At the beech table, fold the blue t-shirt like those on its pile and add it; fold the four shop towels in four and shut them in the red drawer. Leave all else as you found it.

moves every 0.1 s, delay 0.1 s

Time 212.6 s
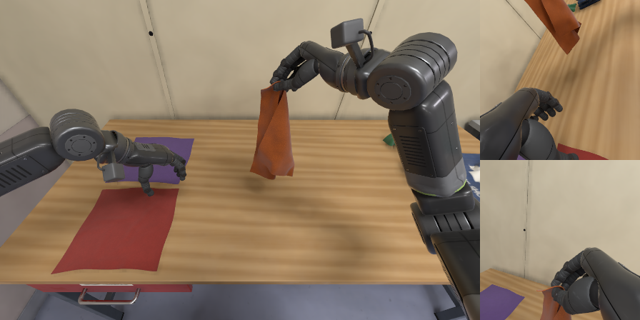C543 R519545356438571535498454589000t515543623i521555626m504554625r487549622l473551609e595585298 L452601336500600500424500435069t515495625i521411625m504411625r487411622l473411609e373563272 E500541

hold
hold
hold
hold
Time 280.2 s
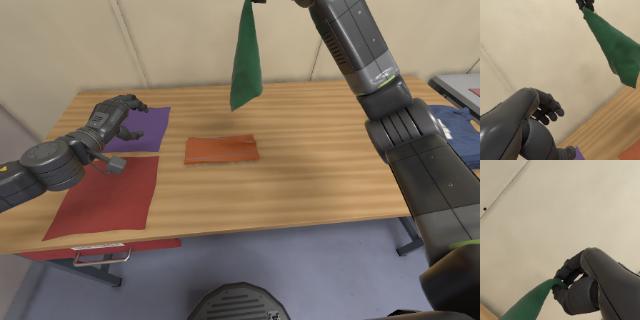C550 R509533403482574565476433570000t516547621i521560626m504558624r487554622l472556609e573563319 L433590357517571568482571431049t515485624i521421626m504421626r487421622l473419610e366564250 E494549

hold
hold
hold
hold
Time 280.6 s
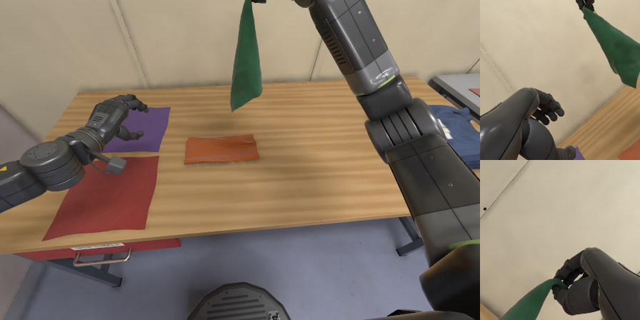C550 R509533403482574565476433570000t516547621i521560626m504558624r487554622l472556609e573563319 L433590357517571568482571431049t515485624i521421626m504421626r487421622l473419610e366564250 E494549

hold
hold
hold
R502499498
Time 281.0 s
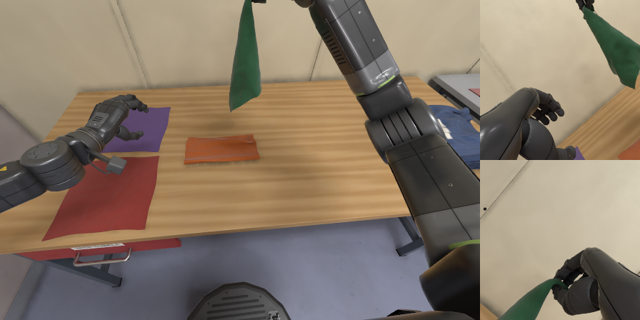C550 R509533403482574565476433570000t516547621i521560626m504558624r487554622l472556609e573563319 L433590357517571568482571431049t515485624i521421626m504421626r487421622l473419610e366564250 E494549

R501499497500499501500 L502499499
R501499496501497501500 L502499498500501500500
R501499494501495502500 L503499498500502500500
R501499492501494503500 L502499497501502500500
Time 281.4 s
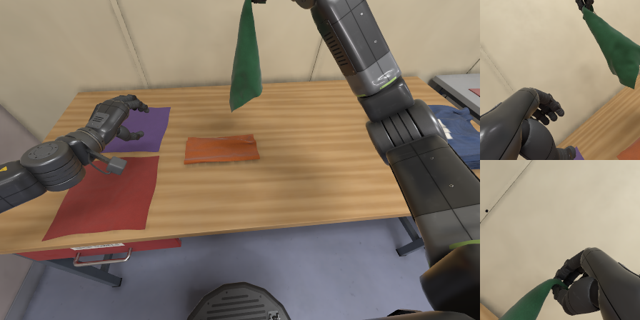C550 R509533402480574564475432569000t516547621i521560626m504558624r487554622l472556609e574564318 L434590356518571568482571431049t515485624i521421626m504421626r487421622l473419610e366564250 E494549

R500499491501493503500 L503499497501502500500
R499500490501491503500 L503500496500503500500
R499500488502489504500 L504500496500504500500
R499501486502487505500 L504500496501504500500
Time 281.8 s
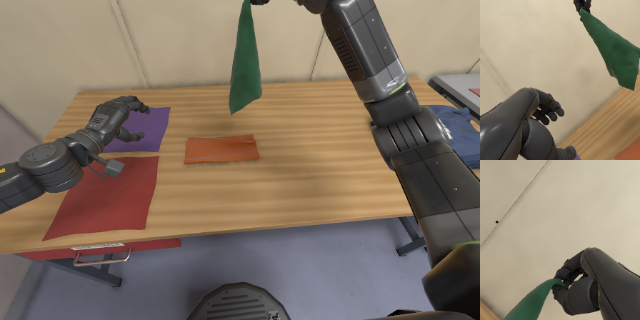C550 R508533399470572563470430565000t516547621i521560626m504558624r487554622l472556609e577567317 L434590355521571568480571432049t515485624i521421626m504421626r487421622l473419610e366564250 E494549

R499501484502486506500 L505500495501504499500
R499500484502485506500 L505501495501505499500
R499500483502485506500 L505501495501505500500
R498500483502484507500 L504500495501505500500
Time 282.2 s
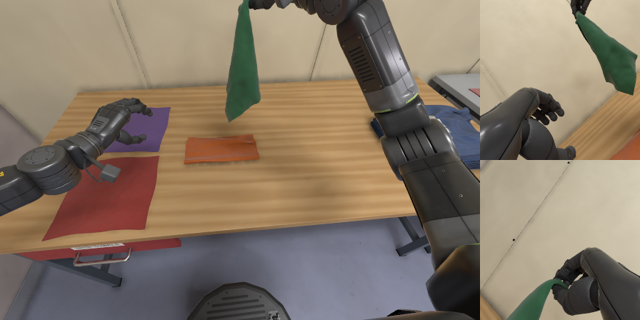C550 R506534393452567557464426557000t516547621i521560626m504558624r487554622l472556609e582571314 L436591354526569567476572435049t515485624i521421626m504421626r487421622l473419610e366565248 E494549

R498500483502484507500 L505501494500505500500
R498501483502484507500 L505501495500506500500
R498501483503484507500 L505501495501506499500
R498502484503484506500 L504500495501505499500
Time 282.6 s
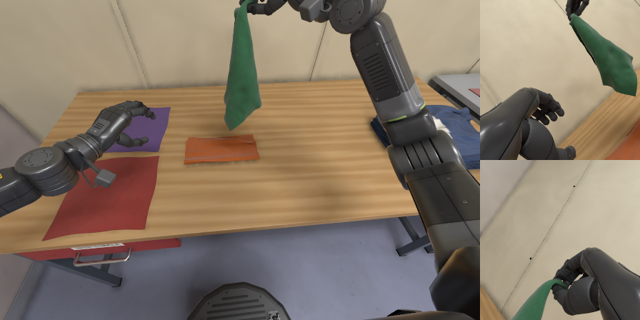C550 R504534386435560546460421546000t516547621i521560626m504558624r487554622l472556609e587575312 L438591352531569566471572437049t515485624i521421626m504421626r487421622l473419610e365565247 E494549

R497501484502484506500 L505500495501505499500
R497500483502484507500 L505500495501505500500
R497501483502484507500 L505501495501505500500
R497501484502484506500 L505500495501505500500
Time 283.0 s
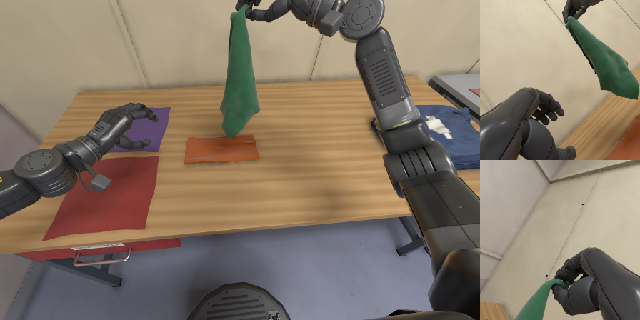C550 R502535379421552533458416534000t516547621i521560626m504558624r487554622l472556609e586580310 L440592350536568564467573441049t515485624i521421626m504421626r487421622l473419610e365567246 E494549

R496500484503484506500 L505500495501505499500
R496500484503484506500 L505501495501505499500
R496501483502484507500 L505501495500506499500
R497501483502484507500 L505501495501506500500
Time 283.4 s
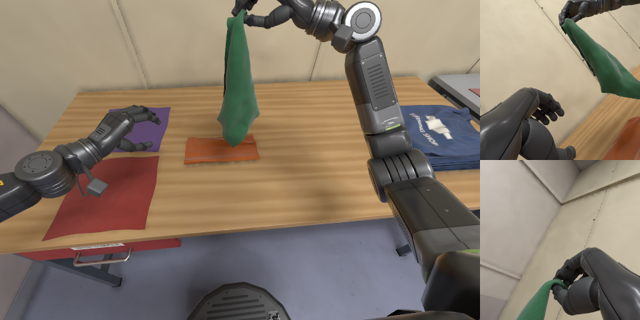C550 R500535372412544516459411521000t516547621i521560626m504558624r487554622l472556609e580585310 L442593349541567562464574444049t515485624i521421626m504421626r487421622l473419610e366570245 E494549

R497501484502484507500 L504500495501505500500
R497500484503484506500 L505501494501505500500
R496501484503484506500 L505500495501505499500t500499500i500501500m500501500
R496501484503484506500 L505501495501505499500
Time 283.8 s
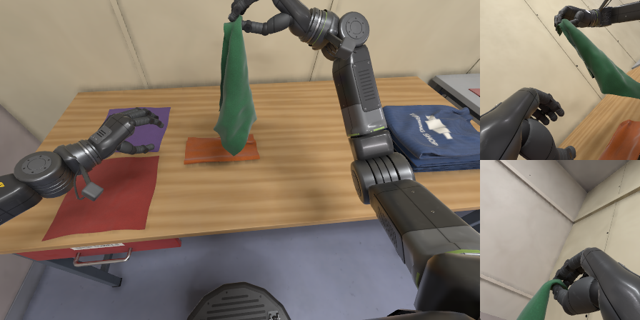C550 R498535365407535497465407510000t516547621i521560626m504558624r487554622l472556609e573589311 L443593347546566560460575448049t515485624i521421626m504421626r487421622l473419610e366573243 E494549

R495501484502484506500 L505500495501505500500
R496500484502484506500e486498504 L505500495500505500500
R496500485502485506500 L505500495500505500500
R497501487502487505500 L504501496501504499500
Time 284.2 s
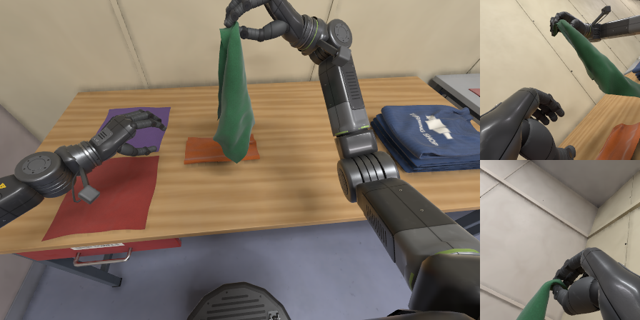C550 R496535359406528479471404501000t516547621i521560626m504557624r487554622l472556609e566589312 L445594345550565557457576451048t515485624i521422626m504422626r487421622l473419610e367576243 E494549

R497500488502489504500 L504500496501504499500
R497500489501490504500 L504500496
R498500491501491503500 L504499497500503500500
R499500493501493503500 L503500498
